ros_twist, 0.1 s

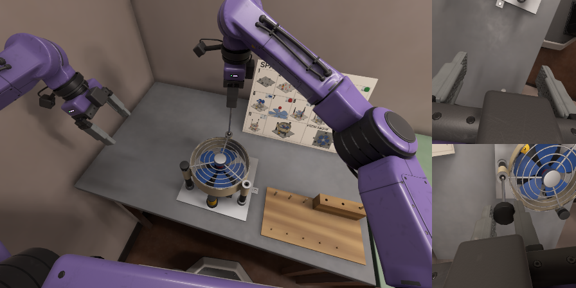R 555 22 307, -2 0 -100, -100 -4 2, 27. L 440 330 273, 1 -38 -93, -100 -2 0, 94. Base. Head 8 54. Camera 123 10 680, 58 8 -81, 13 -99 0

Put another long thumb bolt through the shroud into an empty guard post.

right_twist: {linear: {x: 0.000, y: 0.001, z: -0.020}, angular: {x: 0.00, y: 0.00, z: 0.00}}
right_gripper: {position: 0.020}
left_twist: {linear: {x: 0.000, y: 0.000, z: 0.000}, angular: {x: 0.00, y: 0.00, z: 0.00}}
left_gripper: {position: 0.094}
cmd_vel: {linear: {x: 0.000, y: 0.000}, angular: {z: 0.00}}
head: {pan: 0.00, tilt: 0.00}
